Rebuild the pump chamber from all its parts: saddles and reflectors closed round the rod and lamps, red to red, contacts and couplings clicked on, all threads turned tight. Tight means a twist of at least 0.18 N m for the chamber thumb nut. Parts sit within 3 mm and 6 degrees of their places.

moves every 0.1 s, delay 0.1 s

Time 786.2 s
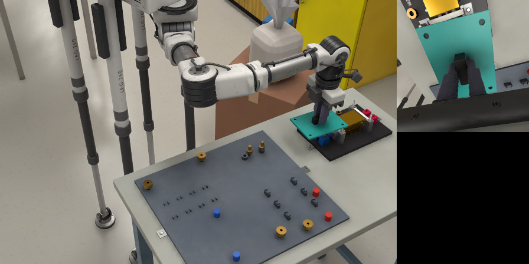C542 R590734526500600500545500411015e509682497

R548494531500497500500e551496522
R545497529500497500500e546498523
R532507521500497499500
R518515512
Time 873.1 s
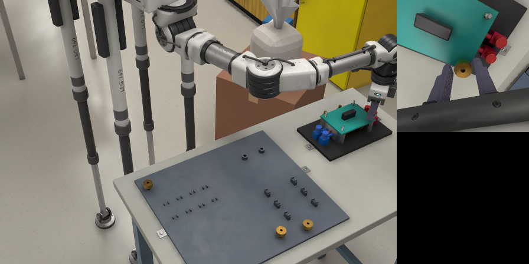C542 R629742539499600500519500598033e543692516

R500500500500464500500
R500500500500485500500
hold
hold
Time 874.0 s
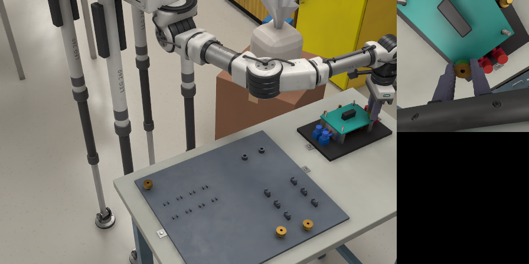C542 R629743539499600500517500599024e543692516

R500500500500559500500
R500500500500559500500
R500500500500559500500e498499499
R500500500500559500500
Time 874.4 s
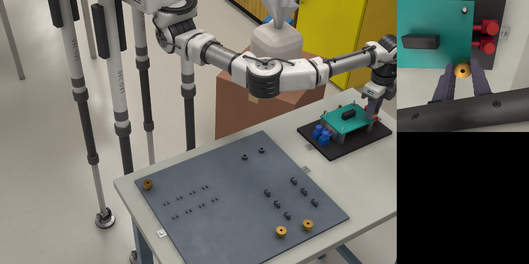C542 R629743539499600501584500554024e543692516

R500500500500560500500
R500500500500560500500e498498499
R500500500500559500500
R500500500499559500500
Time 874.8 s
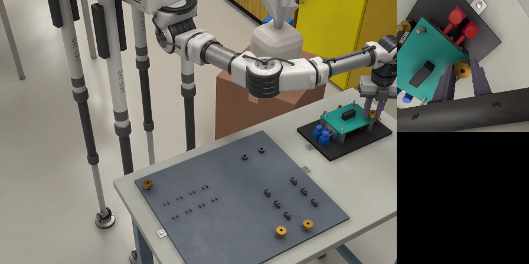C542 R629743539500600501596501474024e542691515

R500500500499560500500e500499500
R501500500500560500500
R501500500500559499500e499497499
R501500500500559499500
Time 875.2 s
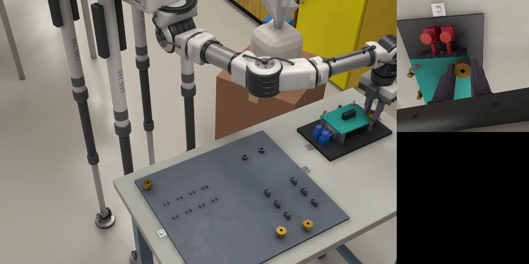C542 R629743539500600501545501411024e542691515

R501500500500560500500
R501500500500560500500e499497500
R501500500500559500500
R501500500500559500500
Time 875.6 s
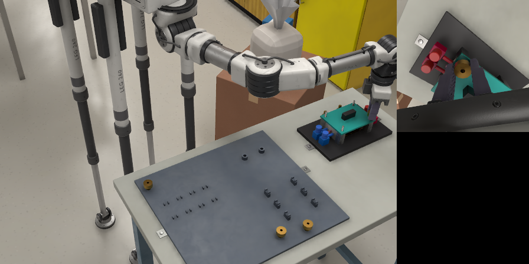C542 R629743539500600501464501407024e542690515

R501500500499560500500e501498501
R501500499499560500500
R501500499500560500500e499496500
R501500499500559499500
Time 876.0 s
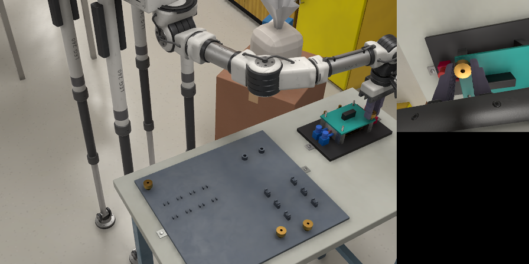C542 R629743539500600501407500464024e542690515

R501500499500559500500
R500500499499560500500e499497500
R500500499499560500510
R500500499500559500509e500497500
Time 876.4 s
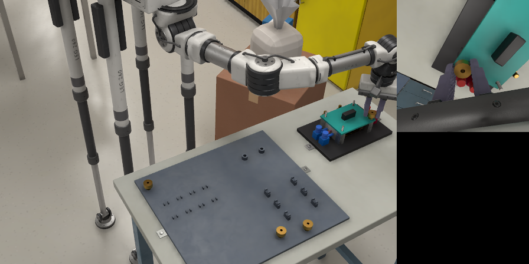C542 R629743539500600500411499545024e542689516

R500500499500556499500
R500500500500537500500
hold
hold
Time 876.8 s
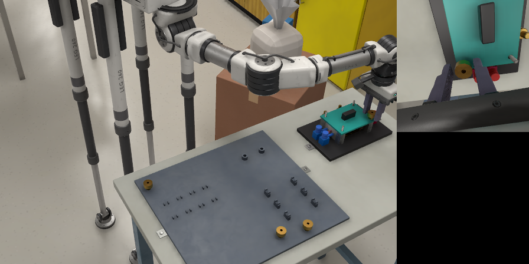C542 R629743539500600501446499584033e542689516

hold
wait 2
R500500500499477500500e499497500
R500500500500454500500
R500499500500442500500
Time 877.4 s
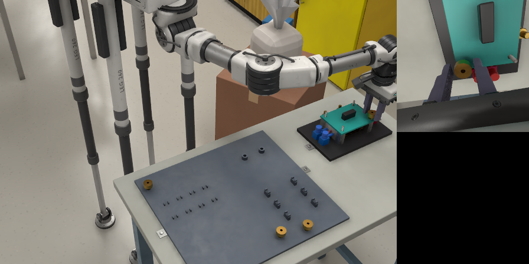C542 R629743539500600500430500572033e542689516

R500500500500441500500e501501500
R500500500500440500500
R500500500500440500500e501501500
R500500500500441500500
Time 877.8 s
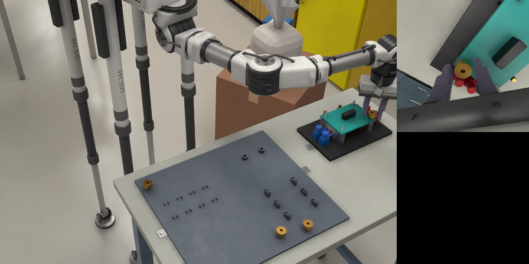C542 R629743539500600500400500497033e542690515

R500500500500441500500e500499500
R500500500500440500500
R500500500500440500500
R500500500500441500500e501502500
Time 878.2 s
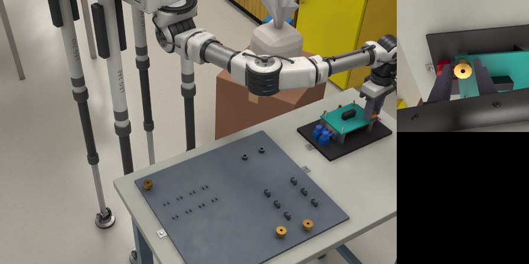C542 R629743539501600501436501423033e542691515

R500500500500441500500
R500500500500441500500e502498501
R500501500500441500500
R500500500500440500500
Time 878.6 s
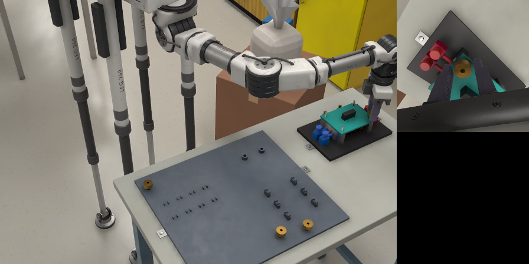C542 R629743539500600501513501401033e542691515

R500500500500440500500e502499501
R500500500500441500500
R500499500499441500500
R500500500500440500500e502501501
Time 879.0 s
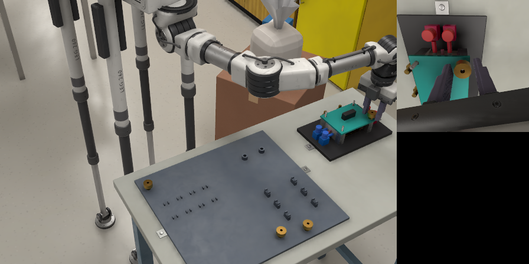C542 R629743539500600501582501443033e542692515

R500500500500440500500
R500500500500441500500
R500500500500441500500e499499500
R500500500500441500500
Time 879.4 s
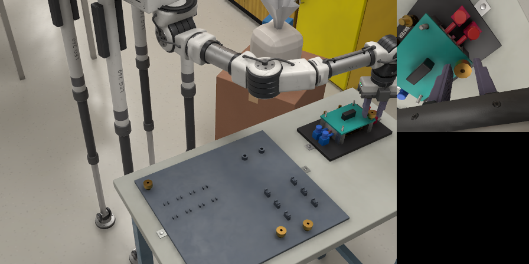C542 R629743539499600501597500523033e543692516

R500500500500441500500
R500500500500440500500e500501500
R500500500500440500483
R500500500500441500500e500499500
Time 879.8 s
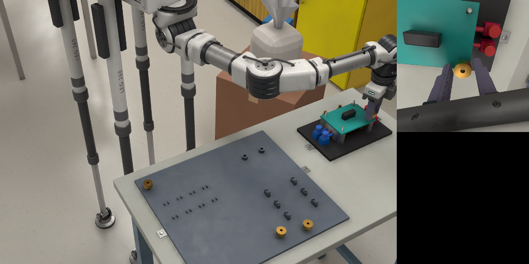C542 R629743539499600501548500588033e543692516

R500500500500445500500
R500500500500464500500
R500500500500485500500
hold
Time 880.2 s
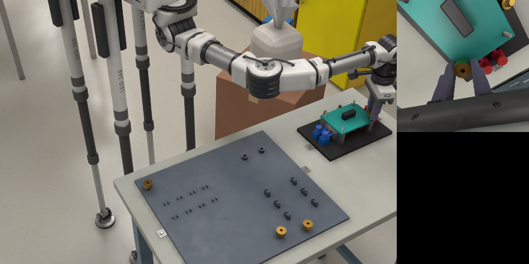C542 R629743539499600500487500599025e543692516

hold
hold
hold
R500500500500523500500e500497500
R500500500500546500500
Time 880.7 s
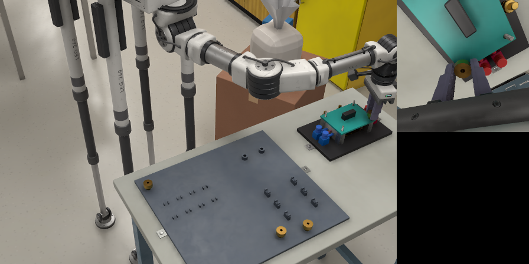C542 R629743539499600500497500600025e543692516

R500500500500558500500e499497500
R500500500500559500500
R500500500500560500500
R500500500500560500500e499501499
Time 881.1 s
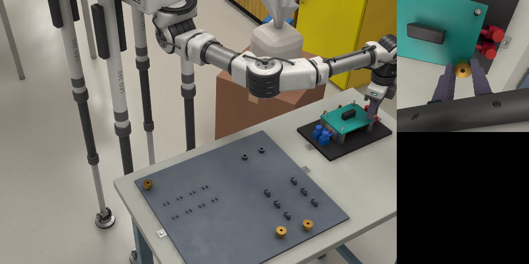C542 R629743539499600501571500570025e543692516

R500500500500559500500
R500500500500559500500e498496499
R500500500500560500500
R500500500499560500500
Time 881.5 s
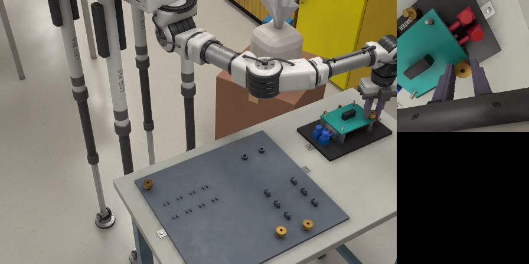C542 R629743539500600501600501494025e542691516

R500500500499559500500e500500500
R500500500500559500500
R500500500500560500500e500496500
R500500500500560500500
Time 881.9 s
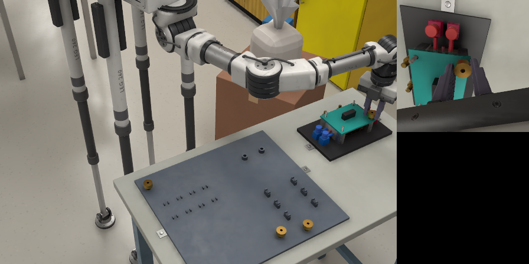C542 R629743539500600501563501422025e542691515

R501500500500559500500
R501500500500559500500e499497500
R501500500500560500500
R501500500500560500500
